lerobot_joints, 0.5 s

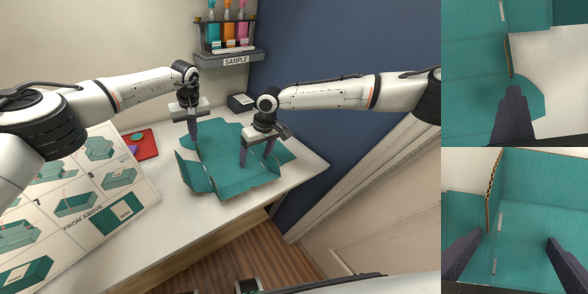R joints 103 36 -118 90 101 -70 35, 508 -204 15, 1 0 -100, -25 97 0, 99. L joints 95 -1 -100 45 -87 82 -119, 620 28 71, 15 3 -99, -25 97 0, 0. Torso joints 294. Base. Head -9 45. Camera 149 -12 467, 70 -11 -70, -15 -99 0
{"right_j1.pos": 103.2, "right_j2.pos": 35.7, "right_j3.pos": -117.9, "right_j4.pos": 89.7, "right_j5.pos": 101.3, "right_j6.pos": -70.0, "right_j7.pos": 34.9, "right_grip.pos": 78, "left_j1.pos": 94.7, "left_j2.pos": -0.7, "left_j3.pos": -99.7, "left_j4.pos": 45.3, "left_j5.pos": -87.0, "left_j6.pos": 82.1, "left_j7.pos": -119.3, "left_grip.pos": 0, "t1.pos": 294.4, "forward.pos": 0.0, "left.pos": 0.0, "turn_left.pos": 0.0, "pan.pos": -8.7, "tilt.pos": 44.6}

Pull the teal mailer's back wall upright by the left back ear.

{"right_j1.pos": 101.9, "right_j2.pos": 35.3, "right_j3.pos": -118.5, "right_j4.pos": 89.3, "right_j5.pos": 100.6, "right_j6.pos": -68.9, "right_j7.pos": 34.6, "right_grip.pos": 78, "left_j1.pos": 102.7, "left_j2.pos": 7.6, "left_j3.pos": -103.7, "left_j4.pos": 83.5, "left_j5.pos": -97.1, "left_j6.pos": 79.8, "left_j7.pos": -88.5, "left_grip.pos": 0, "t1.pos": 293.3, "forward.pos": 0.0, "left.pos": 0.0, "turn_left.pos": 0.0, "pan.pos": -8.7, "tilt.pos": 44.6}
